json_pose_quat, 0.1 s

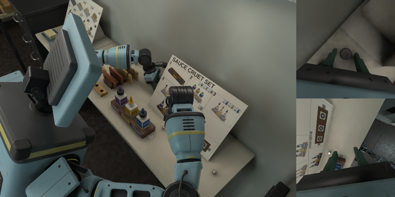R 476 -282 173, 0 1 -100, -84 -53 0, 50. L 705 62 19, 20 -35 -92, -87 -50 0, 53. Base. Camera 82 -590 897, 44 52 -73, 77 -63 1
{"right": {"position": [0.476, -0.282, 0.173], "rotation": [0.002, -0.876, 0.482, 0.003], "gripper": 0.050}, "left": {"position": [0.705, 0.062, 0.019], "rotation": [0.101, 0.848, -0.489, 0.178], "gripper": 0.053}, "base": [0.000, 0.000, 0.000]}

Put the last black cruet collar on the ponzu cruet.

{"left": {"position": [0.705, 0.060, 0.017], "rotation": [0.100, 0.848, -0.489, 0.179]}}
